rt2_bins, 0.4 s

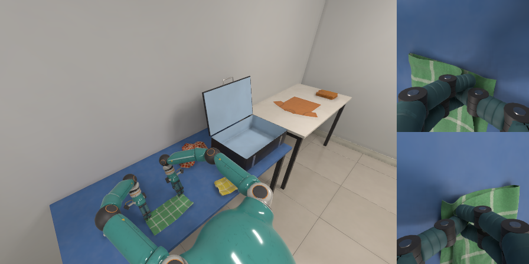R 523 -85 26, -50 -3 -87, -87 -4 50, 0, tips 0 -4 144, 12 1 145, -12 4 146. L 515 147 24, -49 -2 -87, 87 3 -49, 0, tips 0 0 141, 12 5 142, -12 -3 145. Base. Camera -150 317 1011, 64 -53 -56, -65 -76 -1

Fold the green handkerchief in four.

0 128 128 128 128 128 128 197 128 114 132 128 141 130 128 140 130 128 128 128 128 128 128 191 128 143 131 128 116 130 128 114 130 128 128 128
